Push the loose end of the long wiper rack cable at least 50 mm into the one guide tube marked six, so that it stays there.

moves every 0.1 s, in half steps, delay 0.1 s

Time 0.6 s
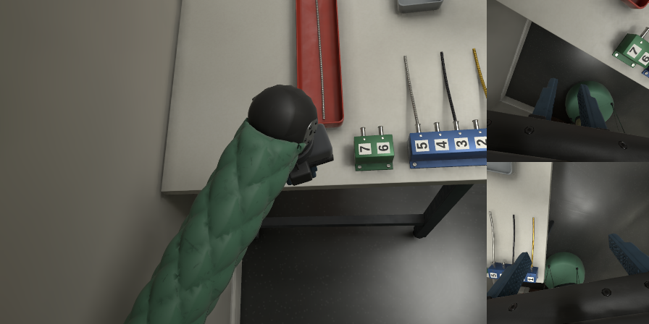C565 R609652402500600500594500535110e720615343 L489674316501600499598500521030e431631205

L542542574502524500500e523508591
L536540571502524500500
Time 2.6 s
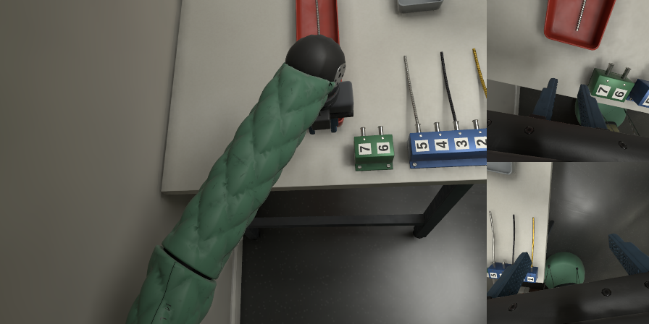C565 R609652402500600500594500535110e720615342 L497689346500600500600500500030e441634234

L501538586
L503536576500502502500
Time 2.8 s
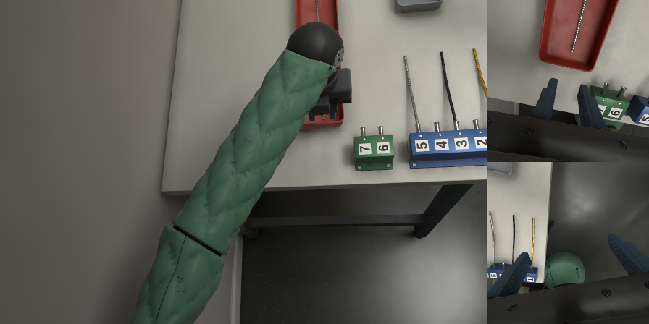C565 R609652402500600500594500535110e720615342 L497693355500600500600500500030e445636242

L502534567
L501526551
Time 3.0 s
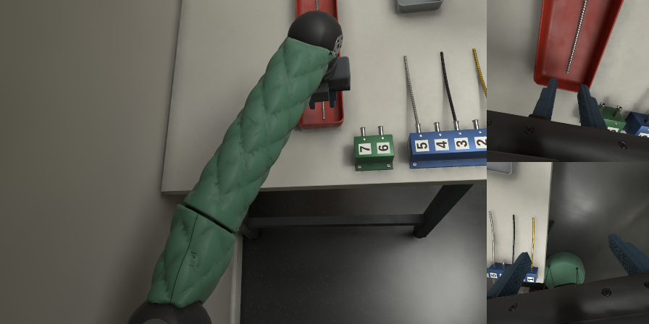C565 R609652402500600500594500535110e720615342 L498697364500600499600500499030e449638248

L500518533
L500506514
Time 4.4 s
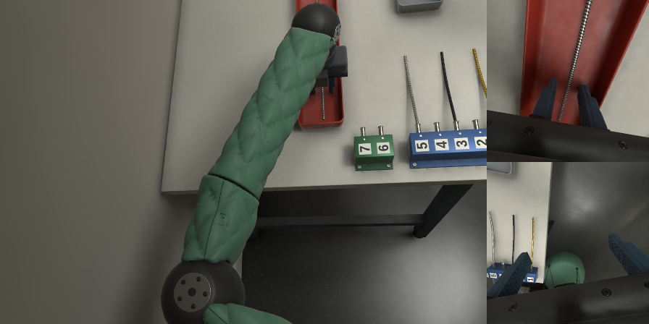C565 R609652402500600500594500535110e721615342 L498711377500600501600500499030e455645257

L500502498
hold
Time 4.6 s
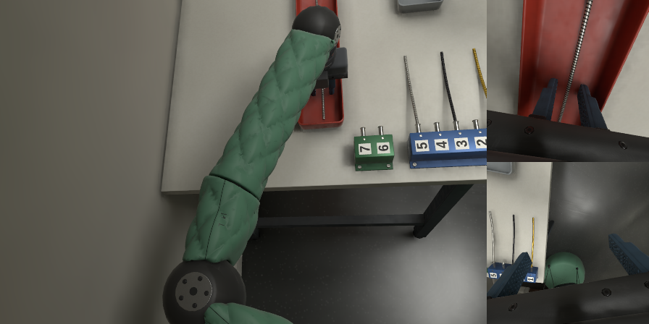C565 R610651401500600500594500535110e721615342 L498712377500600501600500499030e455645257

L500498498500500500470
hold
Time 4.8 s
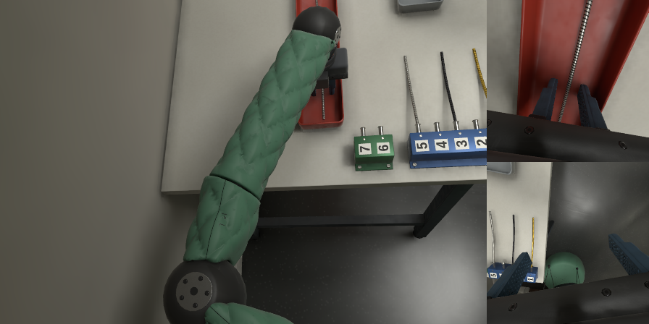C565 R610652402500600500594500535110e721615342 L498712377500600501600500498030e455645257

hold
hold
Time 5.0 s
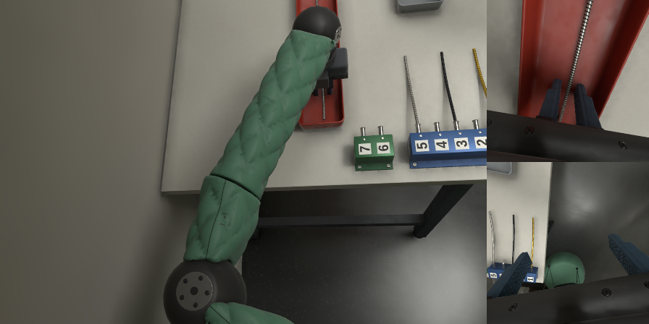C565 R610652402500600500594500535110e721615342 L498712377500600501600500498005e455645257

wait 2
L500494498
L500482498
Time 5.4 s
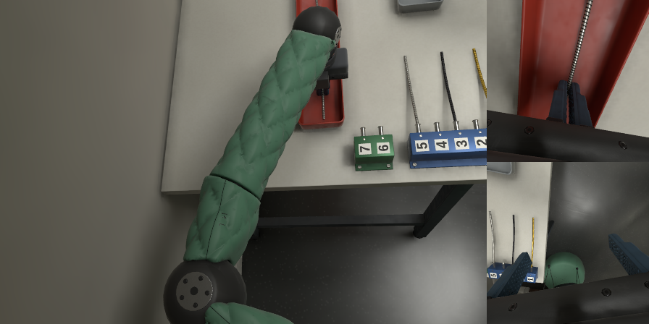C565 R610652402500600500594500535110e721615342 L498712377500600501600500498005e455645257

L502468498
L507452497e510484512
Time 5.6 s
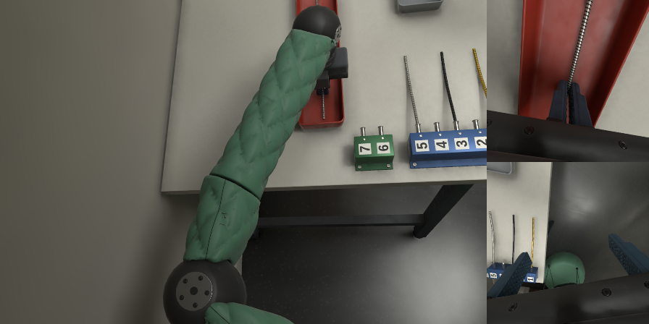C565 R610652402500600500594500535110e721615342 L498710377500600501600500498005e455644257

L513442494e510478512
L532442489e513478517
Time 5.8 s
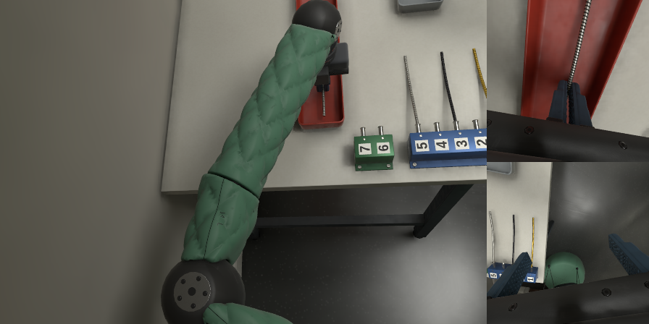C565 R610651402500600500594500535110e721614342 L499705377500600501600500498005e455640257

L553454487
R500496498 L566476485
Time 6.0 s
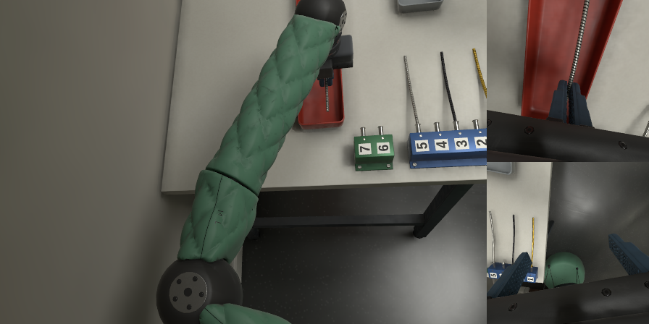C565 R610652401500600500594500535110e721615342 L503700376500600501600500499005e455638258

L571492486
L574514483
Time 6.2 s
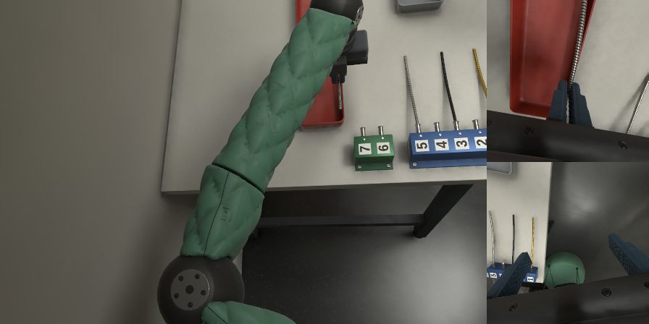C565 R610651402500600500594500535110e721615342 L510698375500600501600500499005e457638259

L570522484
L560526484e520518526
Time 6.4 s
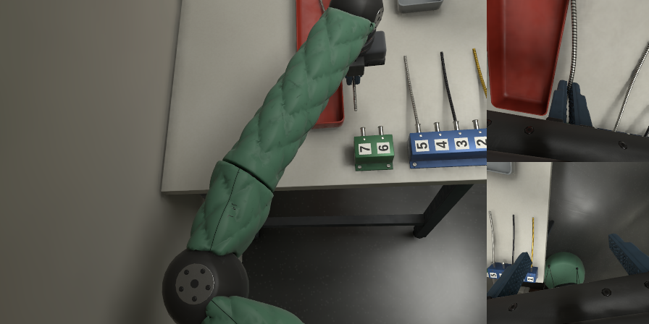C565 R610651402500600500594500535110e720615342 L518700373500600501600500499005e458639261

L543524485e517514521
L525520486
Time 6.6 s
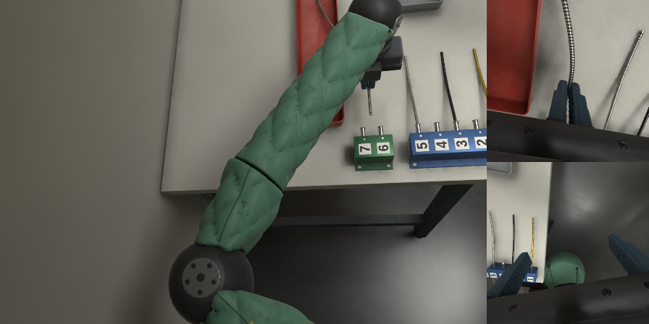C565 R610651402500600500594500535110e721615342 L524703372500600501600500499005e459640262

L512518488
L503508492
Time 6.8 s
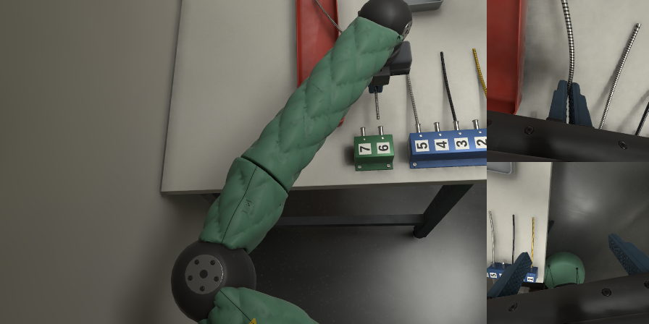C565 R610652402500600500594500535110e721615342 L526705370500600501600500499005e459641262

hold
hold
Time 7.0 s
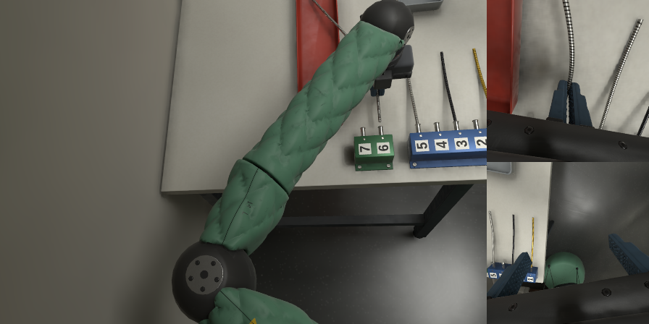C565 R610651402500600500594500535110e721615342 L527706370500600501600500499005e459641262

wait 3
L499496496
hold
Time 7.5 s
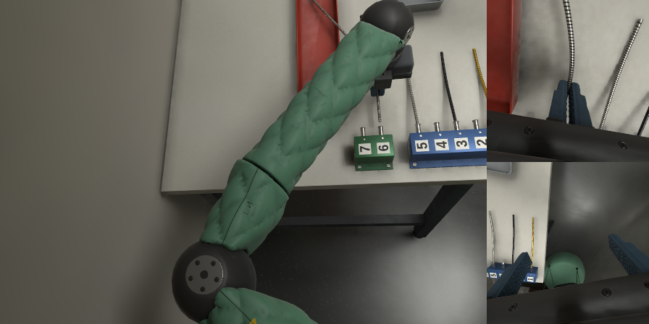C565 R610652402500600500594500535110e721615342 L527706370500600501600500499005e459641262

L498496498
hold
hold
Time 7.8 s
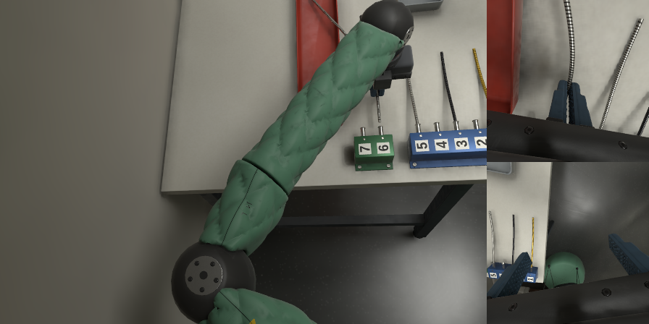C565 R610651402500600500594500535110e721615342 L526706370500600501600500499005e459641262

L499498496
L500498490
L501498484498502500500
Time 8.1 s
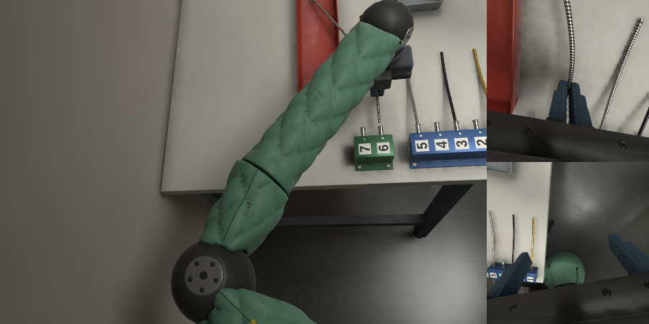C565 R610652402500600500594500535110e721615342 L526706369500600501600500499005e458641262

L501498482
L502498480
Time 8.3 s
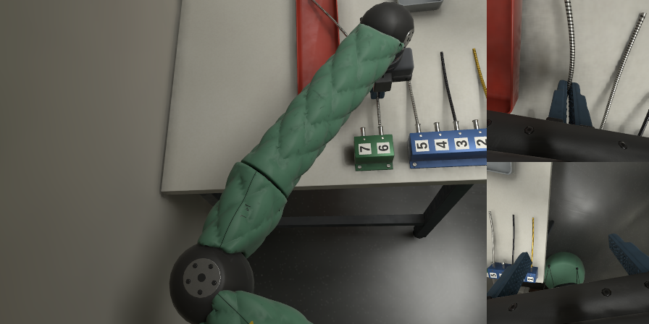C565 R610651402500600500594500535110e721615342 L527706368500600500600500498005e458641261

L501498472
L500498465
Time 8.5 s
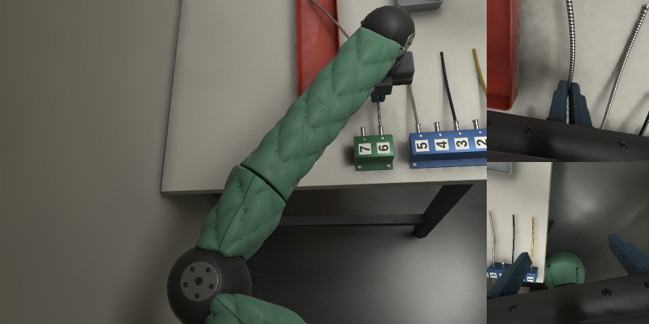C565 R610652402500600500594500535110e721615342 L527706365500600500600500498005e456642259

L499498459
L497496457
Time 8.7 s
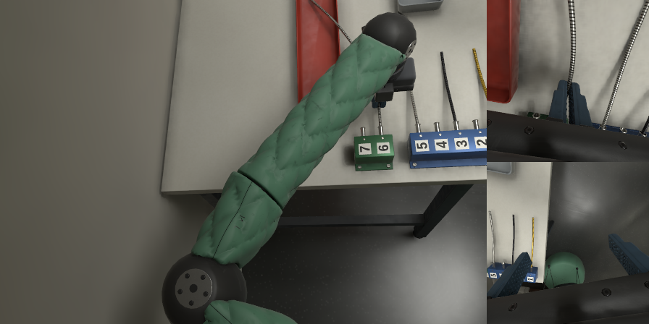C565 R610651402500600500594500535110e721615342 L527706361500600500600500498005e454642257

L499496459e486502487
L500498464e490500486
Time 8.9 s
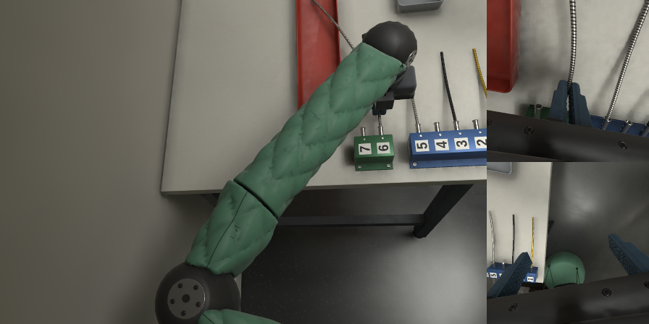C565 R610651401500600500594500535110e721614342 L526706357500600500600500498005e452641254

L501498472
L500498480
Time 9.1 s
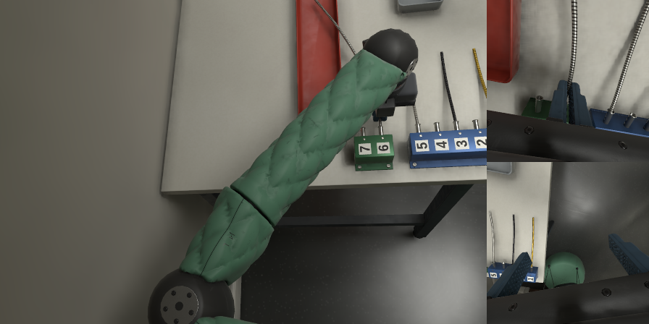C565 R610652401500600500594500535110e721615342 L526707354500600500600500498005e451641252

L500496488
hold
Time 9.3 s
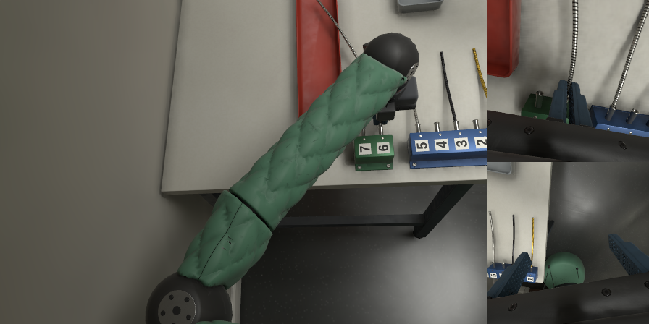C565 R610651402500600500594500535110e721615342 L526706352500600500600500498005e450641251

hold
hold
L500496498500498500519
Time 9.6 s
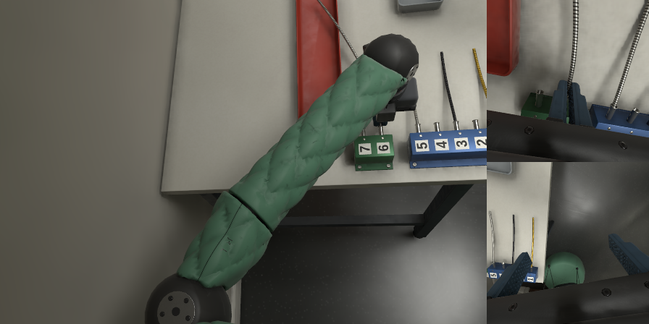C565 R610651402500600500594500535110e721615342 L526706352500600500600500498005e450641251

hold
hold
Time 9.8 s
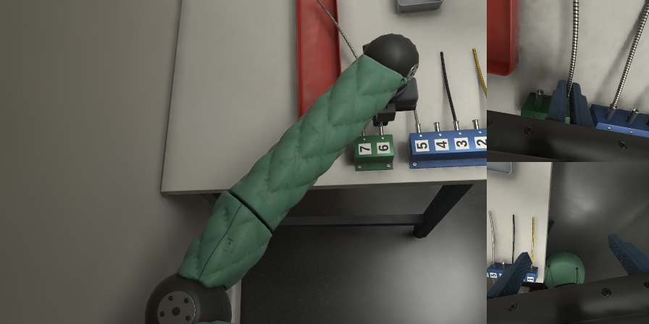C565 R610651402500600500594500535110e721615342 L526706352500600500600500499024e450641251

L498498498
L498488498
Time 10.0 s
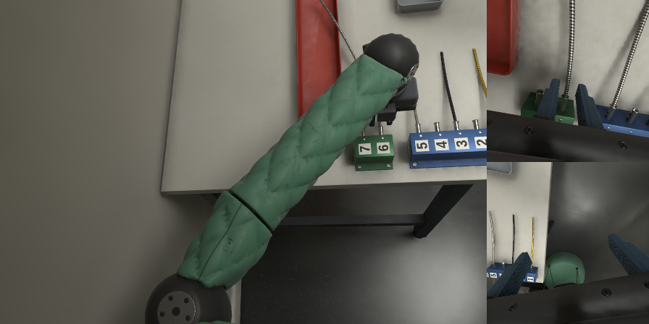C565 R610651402500600500594500535110e721615342 L526706352500600500600500499024e450641251

L500472498
L500450500
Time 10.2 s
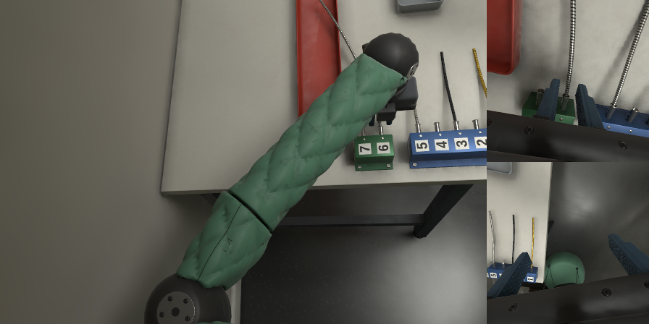C565 R610652402500600500594500535110e721615342 L526704352500600500600500499024e450640251

L500432500
L500420502e508468510
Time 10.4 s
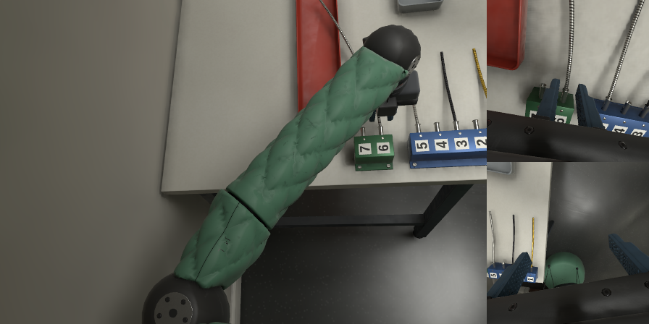C565 R610651402500600500594500535110e721615342 L526697352500600500600500499024e450638251

L501416504e512462512
L501424506
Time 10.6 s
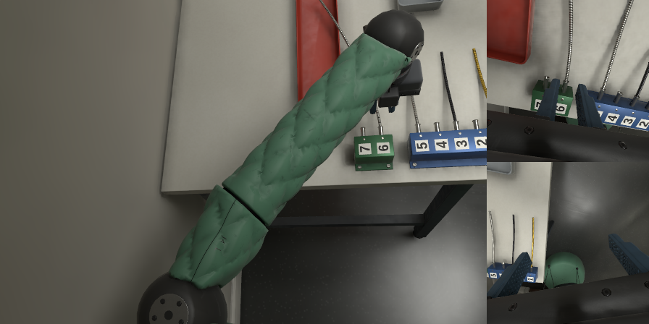C565 R610651401500600500594500535110e720615342 L526688353500600500600500499024e451632251

L499442504
L500460502
